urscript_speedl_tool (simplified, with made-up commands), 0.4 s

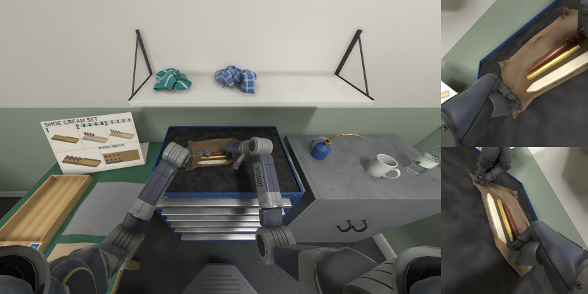R 54 569 476, 3 98 21, -73 -12 67, 0, tips 15 41 125, 17 53 126, 5 47 126, -13 47 122, -28 49 109. L -147 573 433, 0 100 0, 14 0 -99, 0, tips 14 -40 126, 19 -52 126, 3 -49 126, -12 -47 122, -28 -49 109. Base. Head 0 46. Camera 1549, 0 72 70, 100 0 0

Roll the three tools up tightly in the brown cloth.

right: speedl(in_tool([-0.005, -0.042, -0.042, 0.18, 0.08, 0.54]), a=5)
right: rq_move(255)
right: set_thumb([0.000, 0.000, 0.000])
right: set_index([0.000, 0.000, 0.000])
right: set_middle([0.000, 0.000, 0.000])
right: set_ring([0.000, 0.000, 0.000])
right: set_little([0.000, 0.000, 0.000])
left: speedl(in_tool([-0.003, 0.002, -0.007, 0.00, 0.00, 0.00]), a=5)
left: rq_move(254)
left: set_thumb([0.000, 0.000, 0.000])
left: set_index([0.000, 0.000, 0.000])
left: set_middle([0.000, 0.000, 0.000])
left: set_ring([0.000, 0.000, 0.000])
left: set_little([0.000, 0.000, 0.000])
set_base([0.000, 0.000, 0.000])
set_head([0.00, 0.00])
